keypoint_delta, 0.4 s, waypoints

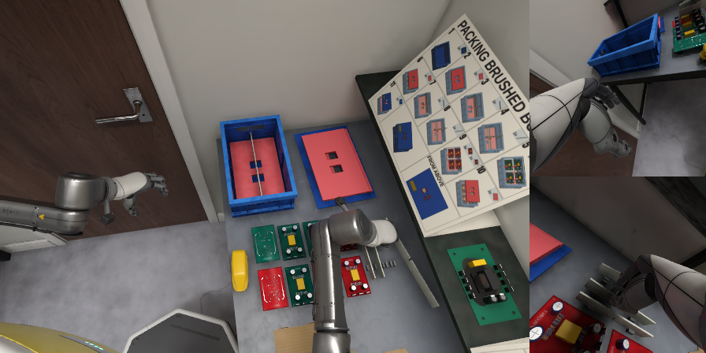R 323 920 296, 7 100 1, 99 -7 16, 0, tips 17 43 134, 25 57 135, 7 57 135, -11 45 63. L -332 866 388, 4 100 -4, -68 0 -74, 81, tips 11 -3 134, 25 -99 135, 7 -100 135, -12 -100 131. Base. Camera 1766, 0 88 48, 100 0 0

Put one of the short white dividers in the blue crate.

R484448510500501501499500504t500516494i499494498m498491496r500501497 L500500500497500497503500503t500501500i500500500m500500500r500500500 B500500500
